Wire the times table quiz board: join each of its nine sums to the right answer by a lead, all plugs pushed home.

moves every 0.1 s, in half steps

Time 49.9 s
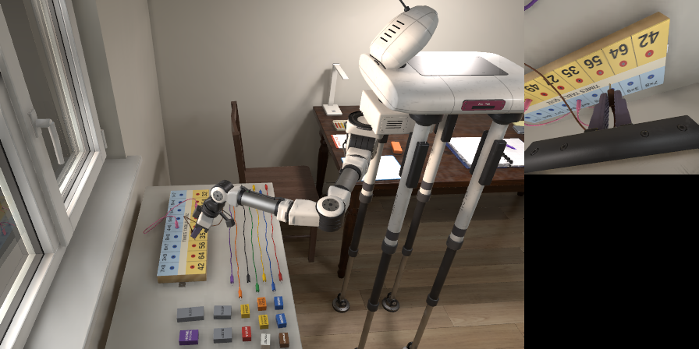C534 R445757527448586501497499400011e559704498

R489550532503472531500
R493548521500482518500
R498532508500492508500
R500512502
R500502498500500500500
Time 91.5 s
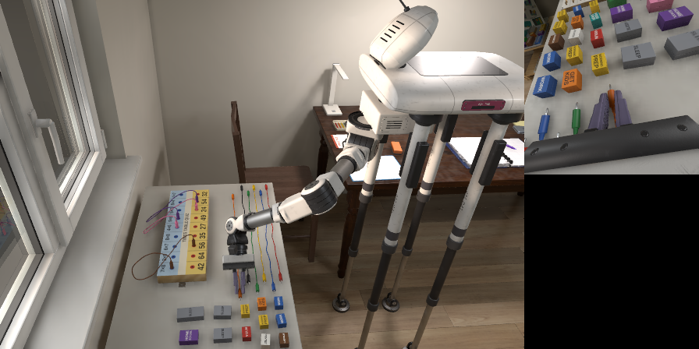C534 R490782481509561422401500488011e550690502

hold
hold
R495466503504496501500
R488430510512490501500
R469410520525474506500
R452410530539458509500
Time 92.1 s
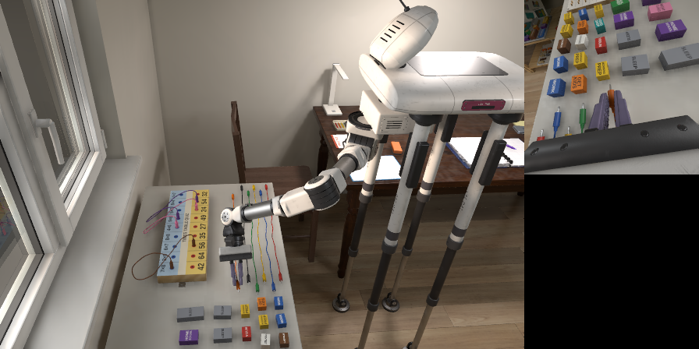C534 R487770483514568429402499480011e551684501

R443422536546452514500
R440438540549452519500e481494512
R442452540546450523500
R440460540543450528500
R444472541540450531500
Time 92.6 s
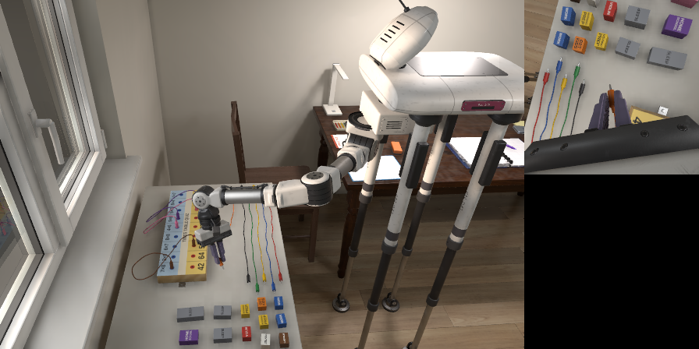C534 R472754494521594472421500439011e547684503

R444478539537450535500
R446484539534450538500
R450492540532450542500e533526479
R452498541527450545500e547532474
R454504541522450548500e556538471
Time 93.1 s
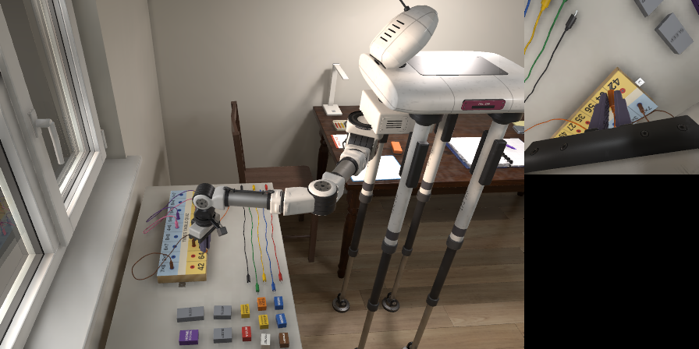C534 R458751504491599504456500410011e553690500

R457516544518452549500e557546474
R459524544513452550500
R464536543510452549500
R469546540506454548500
R479552532504466538500
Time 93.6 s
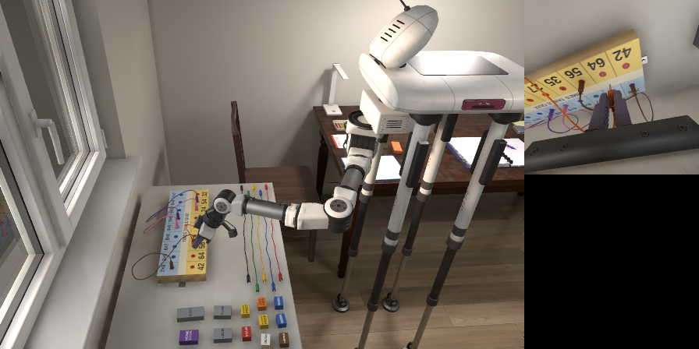C534 R447758514448585500500499400011e566705496

R487552524501480525500
R495536511
R499514504499498504500
hold
hold
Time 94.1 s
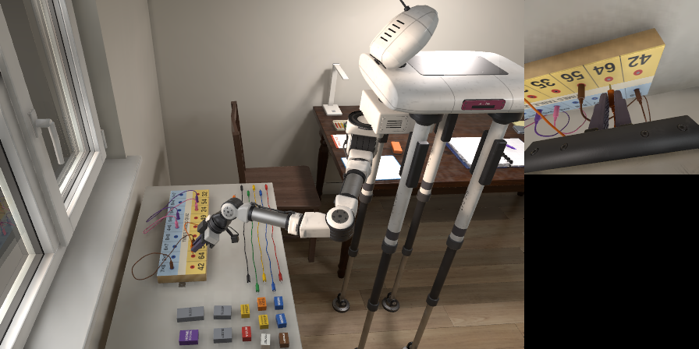C534 R446765517438579495509500400011e568713497

hold
hold
hold
hold
hold
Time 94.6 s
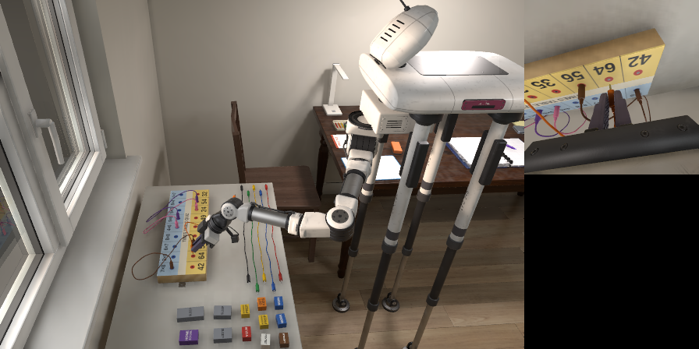C534 R446765517439579495509500400011e568713497

hold
hold
R500502500
R500506500
R500510502500500502500e500500500
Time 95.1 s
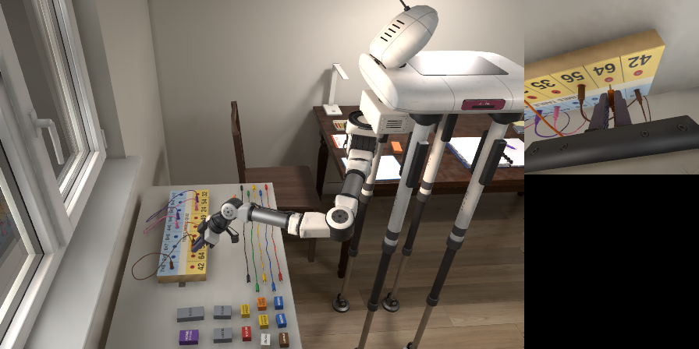C534 R446766517439579495509500400011e568713497

R500512502
R500512500
R500512500
R500512500
R500512500
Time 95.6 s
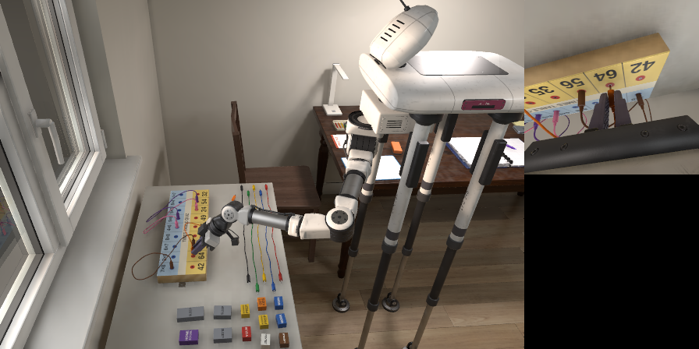C534 R446769517438578495509500400011e569714497

R500514500
R500516500500500500500
R500520500
R500518500
R500522500
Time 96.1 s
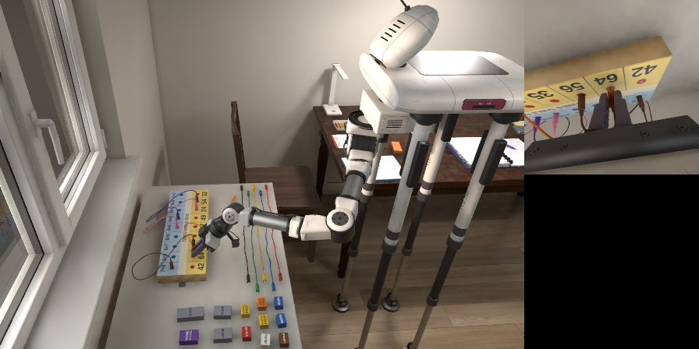C534 R446770517437577494509500400011e569716498

R500526500
R500522500
R500510500
R500502500500500498500
hold
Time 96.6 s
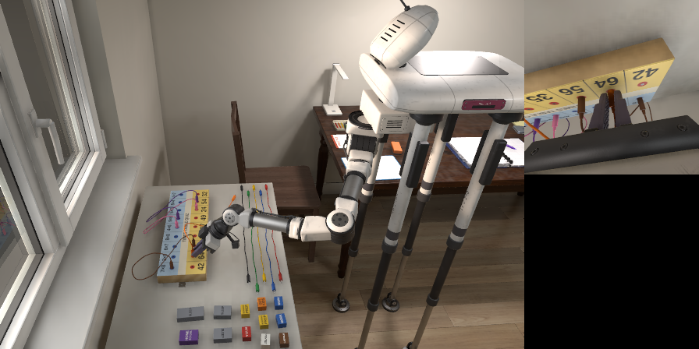C534 R446772517437577495508500400011e569717498

hold
hold
hold
hold
R500502500498500498515
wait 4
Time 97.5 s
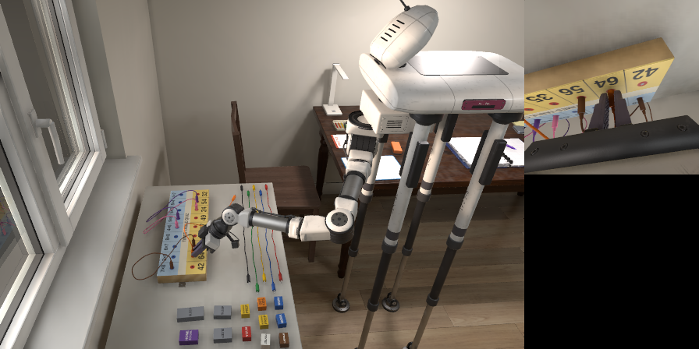C534 R445772517437578494508499400011e569717498

hold
hold
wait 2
R500500500
hold
hold
